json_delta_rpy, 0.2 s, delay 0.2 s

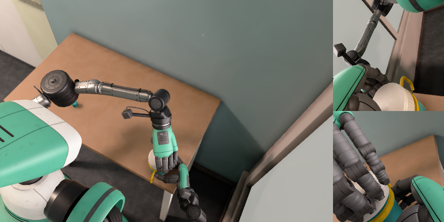R 361 -258 887, 1 93 -36, 100 -1 0, 57, tips 16 9 125, 21 81 126, 4 81 125, -12 79 122, -28 77 109. L 359 -249 955, -1 -1 -100, 78 63 -1, 67, tips 15 -7 125, 20 -89 125, 3 -89 125, -13 -84 122, -28 -86 109. Base. Camera 39 -400 1856, 47 20 -86, 48 -88 5

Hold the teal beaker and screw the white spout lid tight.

{"right": {"grip": 0.44}, "left": {"grip": 0.54, "thumb": {"thumb_x": -1.1, "thumb_y": 17.1, "thumb_z": 2.9}, "index": {"index_x": -0.3, "index_y": -11.4, "index_z": 0.7}, "middle": {"middle_x": -0.5, "middle_y": -5.2, "middle_z": 1.1}}}
